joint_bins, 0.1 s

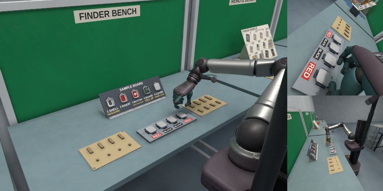R joints 77 64 87 101 -20 69 -80, 442 -38 59, 0 15 -99, 0 99 15, 26, tips 16 18 107, 16 76 108, 6 44 74, -10 40 66, -22 39 59. Torso joints 523. Base. Camera -222 682 625, 72 -53 -46, -60 -80 -1

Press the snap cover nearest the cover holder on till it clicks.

128 128 128 128 128 128 128 70 128 128 128 128 128 128 128 128 128 128 128 128 128 128 128 128 128 128 128
